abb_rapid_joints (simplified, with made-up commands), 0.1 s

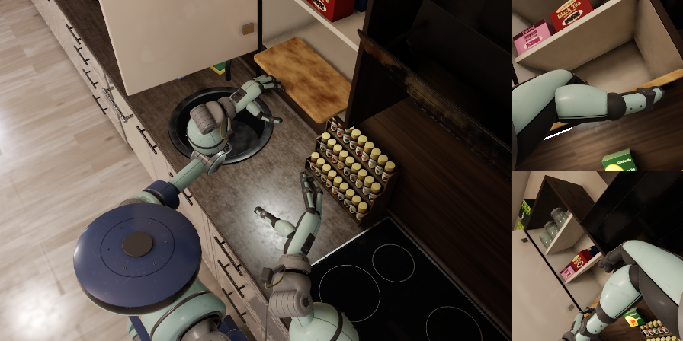R joints 101 50 -17 125 -96 67 -69, 305 -130 792, 11 99 -6, 91 -8 41, 96, tips 15 -12 123, 21 106 124, 4 106 125, -13 107 122. L joints 73 23 -8 125 20 -103 30, 547 240 626, 80 -11 -59, -60 -13 -79, 46, tips 98 -22 90, 21 -83 126, 4 -83 126, -13 -83 122. Torso joints 498. Camera -54 -583 1639, 33 51 -80, 83 -55 -1
T_ROB_R: MoveAbsJ [100.6,50.1,-16.9,125.1,-95.8,67.4,-68.8], v10, fine, tool0;
T_ROB_R: g_MoveTo 96.0;
T_ROB_R: Set_thumb [14.9,-12.0,123.1];
T_ROB_R: Set_index [21.1,105.6,124.2];
T_ROB_R: Set_middle [3.9,106.3,125.3];
T_ROB_R: Set_ring [-12.6,106.7,121.6];
T_ROB_L: MoveAbsJ [73.1,23.2,-8.3,125.5,19.9,-102.7,30.0], v10, fine, tool0;
T_ROB_L: g_MoveTo 45.7;
T_ROB_L: Set_thumb [97.9,-22.4,90.0];
T_ROB_L: Set_index [20.7,-83.1,125.6];
T_ROB_L: Set_middle [3.6,-83.2,125.7];
T_ROB_L: Set_ring [-12.6,-83.4,121.7];
Set_torso [497.9];

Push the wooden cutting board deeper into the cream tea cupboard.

T_ROB_L: g_MoveTo 42.0;
T_ROB_L: Set_thumb [105.4,-27.0,78.9];
T_ROB_L: Set_middle [3.5,-82.6,125.4];
T_ROB_L: Set_ring [-12.8,-82.8,121.7];
